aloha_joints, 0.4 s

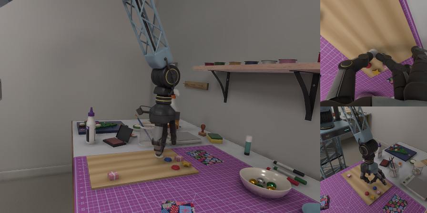R joints 11 44 8 107 -12 30 -40, 697 -56 68, 0 0 -100, 71 70 0, 6, tips 0 -13 176, 30 107 169, 0 16 178, -30 107 170. Torso joints 520. Camera 329 -695 344, 48 86 -15, 88 -48 7
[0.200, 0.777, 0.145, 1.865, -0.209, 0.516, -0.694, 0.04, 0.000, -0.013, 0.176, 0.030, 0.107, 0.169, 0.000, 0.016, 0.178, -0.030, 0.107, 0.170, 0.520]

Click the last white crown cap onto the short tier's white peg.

[0.147, 0.655, 0.170, 1.888, -0.181, 0.616, -0.643, 0.00, 0.000, -0.006, 0.173, 0.030, 0.096, 0.176, 0.000, 0.004, 0.174, -0.030, 0.099, 0.175, 0.520]
